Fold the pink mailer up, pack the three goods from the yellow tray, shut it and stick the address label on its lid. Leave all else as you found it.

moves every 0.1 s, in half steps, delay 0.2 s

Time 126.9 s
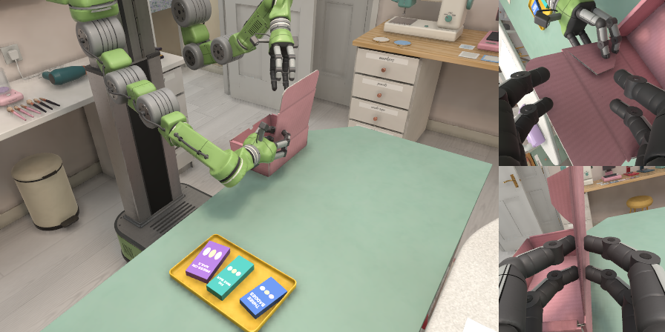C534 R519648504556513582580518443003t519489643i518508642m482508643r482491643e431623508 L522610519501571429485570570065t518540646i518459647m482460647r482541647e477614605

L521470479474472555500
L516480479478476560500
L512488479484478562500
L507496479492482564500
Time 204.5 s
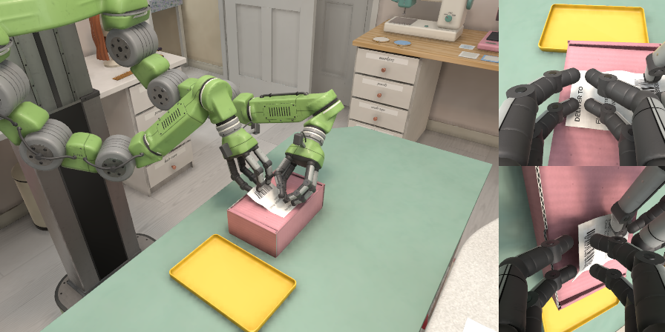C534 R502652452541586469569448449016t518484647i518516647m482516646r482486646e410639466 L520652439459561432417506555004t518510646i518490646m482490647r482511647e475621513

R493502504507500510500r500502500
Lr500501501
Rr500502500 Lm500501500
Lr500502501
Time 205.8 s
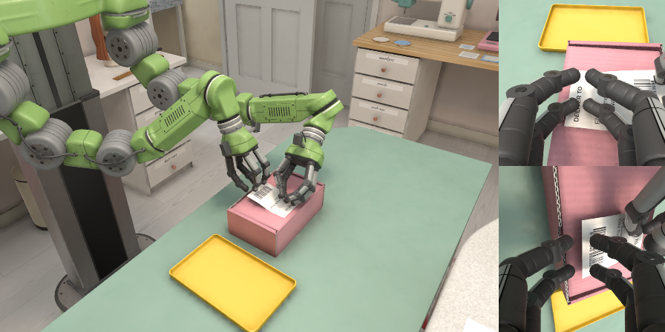C534 R499652453533591475573459445016t518484647i518516647m482516646r482484647e413635465 L520652439460561432417506555004t518510646i518490646m482490647r482509646e475622513

R500488500 L549448540
R500486500501500502500 L561444564r500500499
R509490491506500508500 L564450575r500499499
R522498478512500514500 L562456572
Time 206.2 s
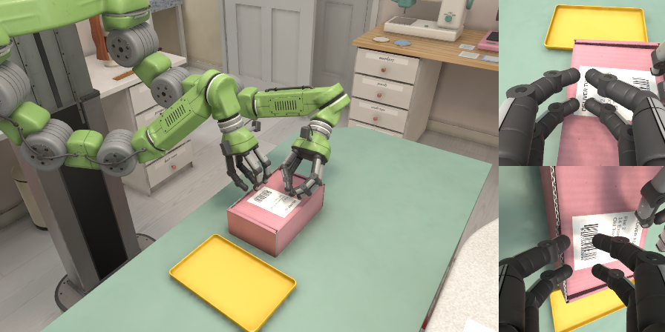C534 R500651453533591476573459445023t518481647i518519647m482519646r482481647e413634466 L526648443459561432417505555004t518510646i518490646m482490647r482512648e479615514

R531508472513500518500 L553464558r500499500
R532514471515500517500 L542474544
R526520476512500514500 L521484525
R517526480509500509500 L503492510
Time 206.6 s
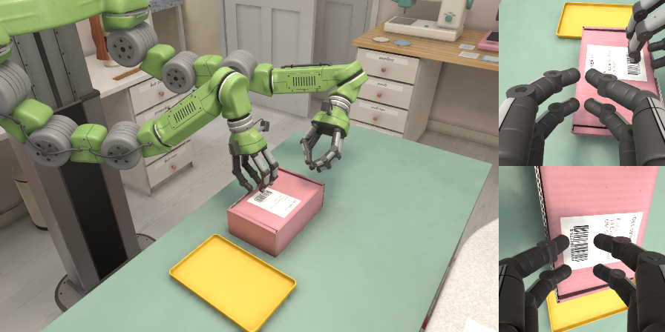C534 R504651450524595481576469443024t518480647i518520647m482520646r482480647e419626462 L539639457459561432417505555004t518510646i518490646m482490647r482511647e490600520

R506530490
R501530497
R496528500
Rt500497501
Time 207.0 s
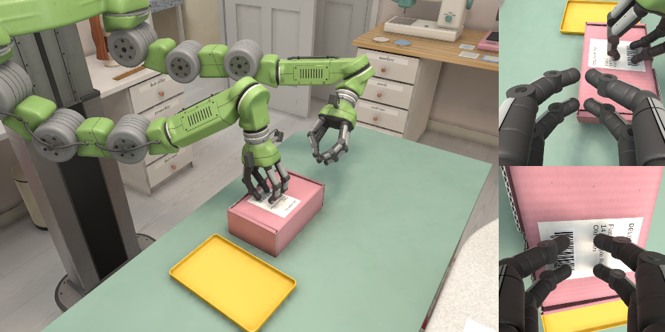C534 R508655446517598488578479441023t518481646i518520647m482520646r482480646e425620458 L543637460459561432417505555004t518510646i518490646m482490647r482510647e492595521

Rr500496502
Rt500494503r500495503
Rt501493503r500494503
Rt501492504r500492503
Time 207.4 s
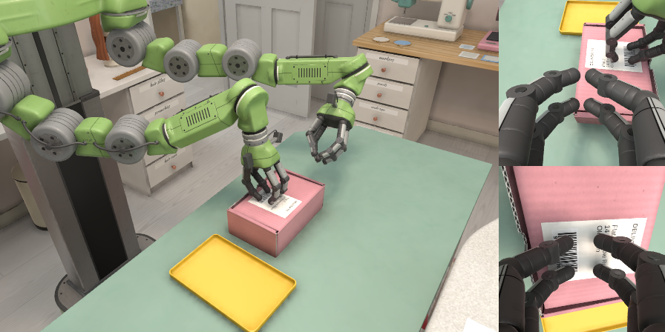C534 R508656447517598488578479441020t518484644i518520647m482520646r482484645e425620458 L542637461459561432417505555004t518510646i518490646m482490647r482510647e492595521

Rt501491504
R495506503t501483504i500505500m500505500r500485503 Lt500506500i500494500m500494500r500506500
R493478504498500501500t501475503i500511500m500511500r500476503 Lt500511500i500488500m500488500r500511500
R481446512493500495500t500468501i500516500m500516500r500470501 Lt500516500i500484500m500483500r500516500
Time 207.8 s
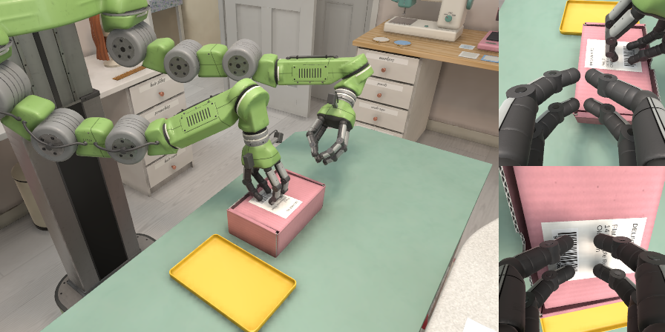C534 R508656446517598488578479441020t518484645i518520647m482520646r482484645e425620458 L542637460459562432417505555005t518511646i518490646m482490647r482510647e493595521

R464420527488500484500i500514500m500514500r500481499 Lt500517500i500482500m500482500r500518500
R444412541481500476500t500498499r500496499 Lt500517500i500482500m500482500r500518500
R435420545480500474500t500508499m500504500r500505499 Li500487500
R440432541481500476500r500506500
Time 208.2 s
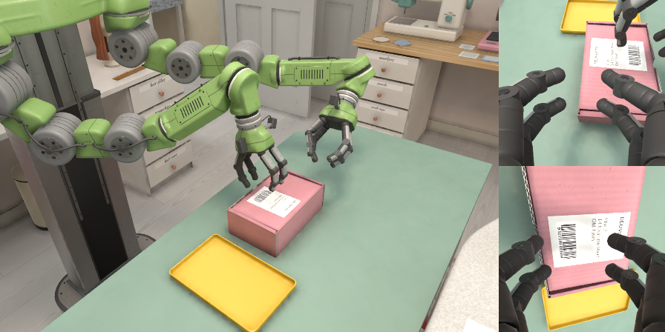C534 R505645449524596483576471443068t519452647i518536647m482536647r482455647e422620461 L543637460459561432417505555042t518530646i518472646m482472647r482528647e493595521

R452446533484500481500
R469464522488502488500t500502500
R485482510r500501500
hold
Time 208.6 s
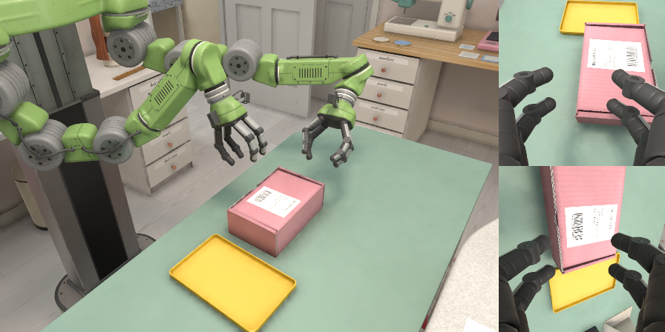C534 R494632457539588472570452448061t519461646i518538647m482538647r482461647e411626468 L542637460459561432417505555060t518538646i518462646m482463647r482537647e492595521

R496498500500500500500
hold
R496498500
hold
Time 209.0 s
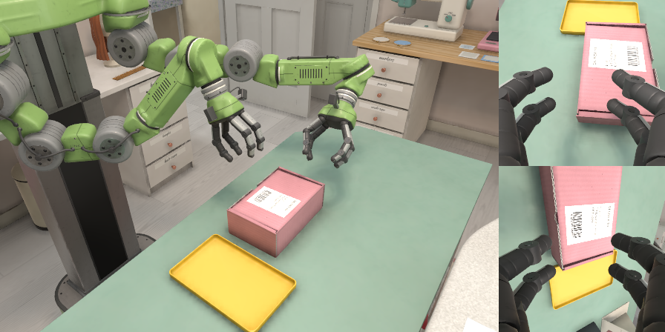C534 R493631458540587470569450448060t519462646i518538647m482538647r482462647e410627470 L543637460459561432417505555060t518538646i518462646m482463647r482537647e492595521

hold
R496498500
hold
hold
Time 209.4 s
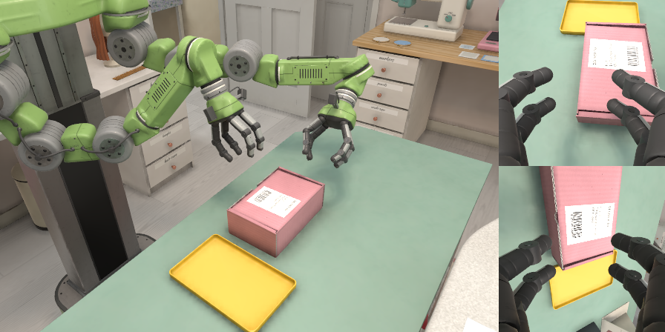C534 R493630458540587470569450448060t519462646i518538647m482538647r482462647e410627470 L543637460459561432417505555060t518538646i518462646m482463647r482537647e492595521

R496498500
hold
hold
hold
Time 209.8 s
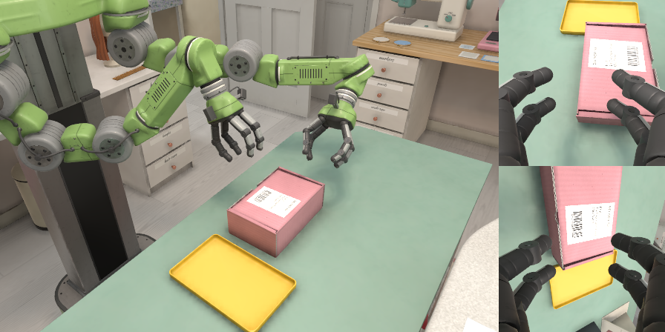C534 R493630458540587470569450448060t519462646i518538647m482538647r482462647e410627470 L543637460459561432417505555060t518538646i518462646m482463647r482537647e492595521

done
